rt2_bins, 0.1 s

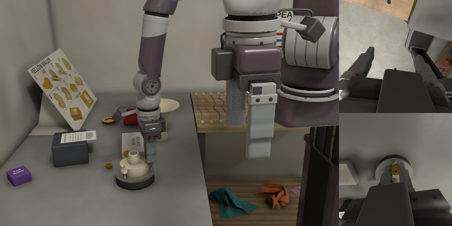R 400 -51 899, 1 0 -100, -17 98 0, 20. L 277 461 1195, -1 0 -100, 0 -100 0, 94. Base. Camera 416 905 1399, -7 -93 -36, -100 9 -3

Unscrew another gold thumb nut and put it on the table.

0 128 128 128 129 127 84 161 128 128 128 128 128 128 0 128 128 128
